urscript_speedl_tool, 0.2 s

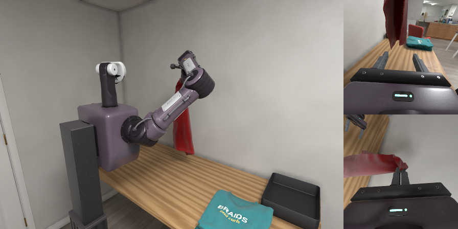R 70 65 1200, -14 50 85, 4 -86 51, 3. L -133 510 1326, 86 14 -49, -50 0 -87, 69. Base. Camera 779, 0 24 97, 100 0 0

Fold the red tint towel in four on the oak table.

speedl(in_tool([0.003, 0.003, -0.010, 0.02, 0.18, -0.12]), a=5) # right
rq_move(255) # right
speedl(in_tool([-0.038, -0.017, 0.032, -0.10, 0.00, 0.01]), a=5) # left
rq_move(96) # left
set_base([0.000, 0.000, 0.00])
